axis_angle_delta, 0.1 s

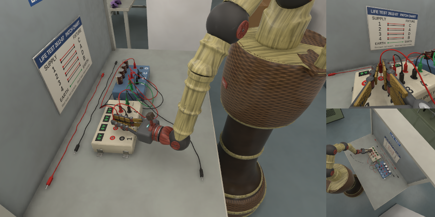R 687 128 111, 87 -49 -7, -49 -87 0, 11. Base. Camera 550 734 730, -7 -73 -68, -100 9 0

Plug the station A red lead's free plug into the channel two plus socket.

position: 0.0 0.1 -0.6; gripper: 0.0
base: 0.0 0.0 0.0
